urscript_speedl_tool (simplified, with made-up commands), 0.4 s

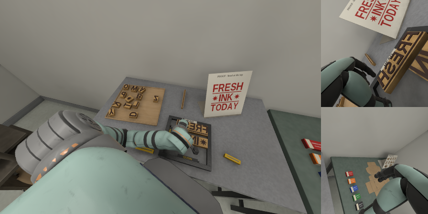R 473 13 64, 0 100 0, 97 0 25, 81, tips 13 -10 103, 18 89 104, 3 90 105. L 93 515 257, -8 97 21, -39 17 -90, 36, tips 13 -6 104, 13 -73 105, 6 -36 62. Base. Head 35 50. Camera 1473, -2 78 62, 100 2 0

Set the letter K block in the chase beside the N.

right: speedl(in_tool([0.000, 0.000, 0.000, 0.00, 0.00, 0.00]), a=5)
right: rq_move(0)
right: set_thumb([0.000, 0.000, 0.000])
right: set_index([0.000, 0.000, 0.000])
right: set_middle([0.000, 0.000, 0.000])
left: speedl(in_tool([-0.019, -0.001, 0.000, -0.09, -0.10, -0.34]), a=5)
left: rq_move(140)
left: set_thumb([0.000, 0.000, 0.000])
left: set_index([0.000, 0.000, 0.000])
left: set_middle([0.000, 0.000, 0.000])
set_base([0.000, 0.000, 0.000])
set_head([0.00, 0.00])
